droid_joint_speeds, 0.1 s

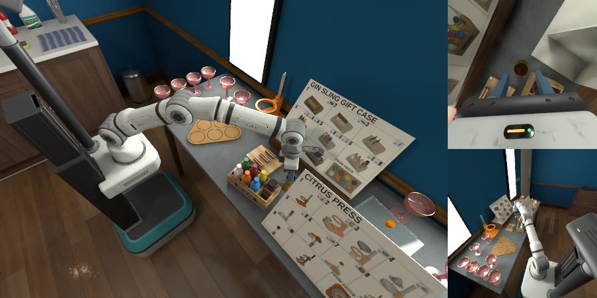R joints 55 54 45 0 68 1, 503 -627 135, 12 -18 -98, -83 -56 0, 54. Torso joints 400. Base. Camera 9 -796 857, 40 47 -79, 77 -64 0

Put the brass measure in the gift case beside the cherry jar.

[0.00, 0.07, 0.11, 0.00, -0.18, 0.00, 0.51, 0.000, 0.000, 0.000, 0.00]
